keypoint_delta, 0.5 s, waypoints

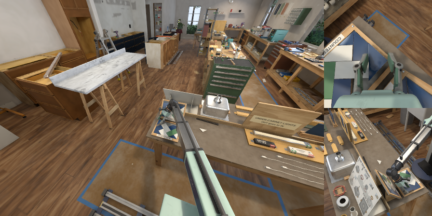R -22 830 748, -58 76 -28, -44 0 90, 51. Base. Camera 1685, 0 66 75, 100 0 0

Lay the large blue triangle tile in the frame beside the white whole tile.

R501519498494498509502498491 B500500500
